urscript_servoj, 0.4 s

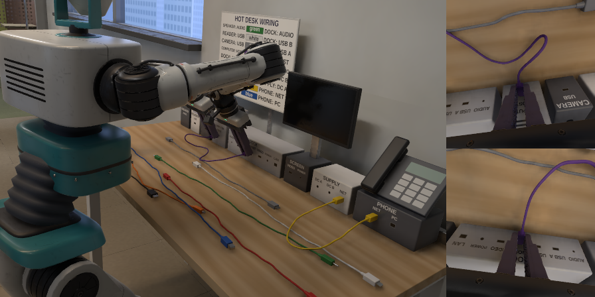R joints 102 21 -118 91 -111 66 -85, 598 -129 812, 48 -14 -87, 28 96 0, 13. L joints 82 21 -89 76 63 -64 45, 654 67 812, 48 -13 -87, 27 96 0, 13. Torso joints 276. Base. Camera -480 -869 1284, 74 58 -34, 63 -77 6
servoj([1.7726, 0.3697, -2.0525, 1.5923, -1.9418, 1.1496, -1.4919]) # right
rq_move(229) # right
servoj([1.4297, 0.3706, -1.5587, 1.3269, 1.0951, -1.1121, 0.7767]) # left
rq_move(230) # left
set_torso([0.276])
set_base([0.000, 0.000, 0.0000])

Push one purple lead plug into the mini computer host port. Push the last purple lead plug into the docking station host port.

servoj([1.7584, 0.3605, -2.0573, 1.5377, -1.9578, 1.1276, -1.5177]) # right
rq_move(255) # right
servoj([1.4195, 0.3364, -1.5531, 1.2520, 1.0871, -1.0769, 0.7440]) # left
rq_move(255) # left
set_base([0.000, 0.000, 0.0001])
